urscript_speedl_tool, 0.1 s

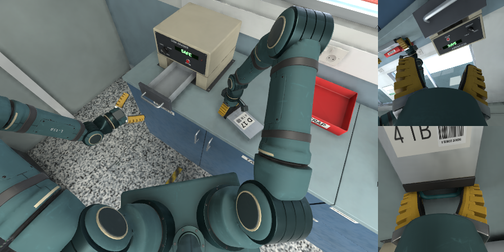R 205 707 495, 0 100 1, -76 1 -65, 69. L -224 560 404, 66 16 73, -55 -55 62, 76. Camera 720, 0 87 48, 100 0 0

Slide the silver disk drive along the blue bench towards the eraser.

speedl(in_tool([-0.070, 0.102, 0.000, 0.01, 0.11, -0.65]), a=5) # right
rq_move(80) # right
speedl(in_tool([-0.013, -0.083, 0.084, 0.24, -0.05, 0.56]), a=5) # left
rq_move(36) # left
